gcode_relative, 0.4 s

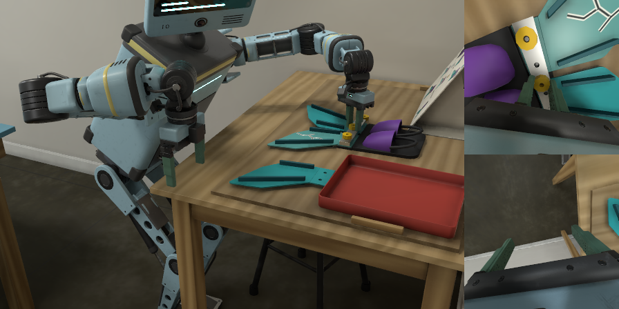R 385 -459 169, 0 0 -100, 0 100 0, 110. L 589 206 52, 1 1 -100, -88 47 -1, 27. Base. Camera 963 -1298 703, -43 79 -44, 88 47 -3

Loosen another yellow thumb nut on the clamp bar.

T2 G91 G1 X0.1 Y-0.4 Z0.2 A-0.1 B0.4 C29.8 S37.8
